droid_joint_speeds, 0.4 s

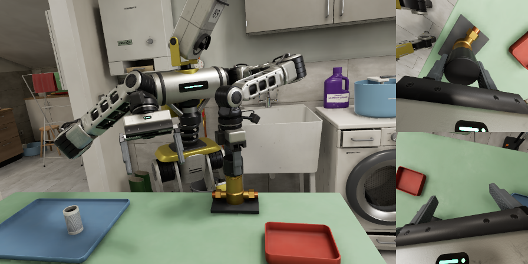R joints 56 49 -37 117 -129 102 48, 499 -255 220, 55 -4 -84, -7 -100 0, 110. L joints 98 11 -102 92 -82 80 160, 416 -13 127, -1 0 -100, 99 -16 -1, 59. Torso joints 431. Base. Camera 1081 -359 443, -91 34 -26, 37 92 -9

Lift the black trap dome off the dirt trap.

[0.00, 0.00, 0.00, 0.00, 0.00, 0.00, 0.00, 0.00, 0.08, 0.01, 0.07, 0.00, 0.08, 0.09, -0.01, 0.56, 0.000, 0.000, 0.000, 0.000]
